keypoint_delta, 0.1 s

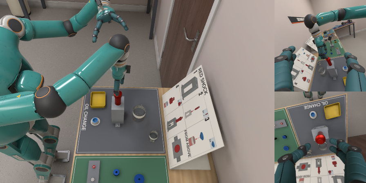R -31 720 589, -1 100 0, 10 0 100, 50, tips 0 -34 146, 12 32 147, -12 32 147. L -79 576 773, 23 13 -96, -89 43 -15, 126, tips 0 75 145, 12 -74 147, -12 -74 147. Base. Camera 972, 6 78 62, 100 -7 0

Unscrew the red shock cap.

R503505502500500496501499505t500500500i500500500m500500500 L499500500 B500500500
